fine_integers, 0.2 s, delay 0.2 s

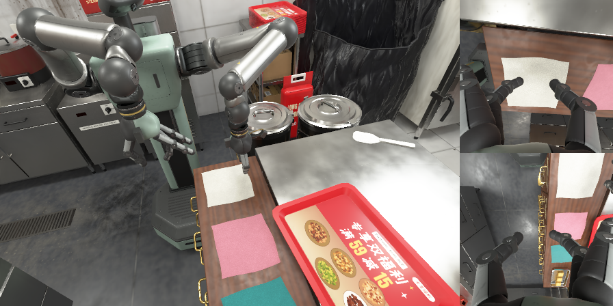R 553 59 291, 0 0 -100, -6 100 0, 44, tips 0 -32 145, 23 101 130, 0 30 147, -23 101 130. L 436 316 78, 0 0 -100, 100 2 0, 44, tips 0 32 145, 23 -101 131, 0 -30 147, -23 -101 131. Camera 1073 215 729, -74 7 -67, 19 98 -11
55291,5865,29115,957,-31397,5,4411,0,-3205,14488,2303,10148,13025,0,2975,14656,-2303,10148,13025,43631,31583,7775,-22010,-22409,5,4401,0,3201,14487,2303,-10090,13076,0,-2971,14678,-2303,-10089,13077

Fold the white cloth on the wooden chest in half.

53936,6378,27246,2876,-31317,-100,4425,0,-3163,14482,2303,10245,12915,0,2938,14652,-2303,10245,12915,43491,31654,5085,-21990,-22373,-25,4463,0,3196,14478,2303,-10288,12930,0,-3006,14685,-2303,-10288,12929
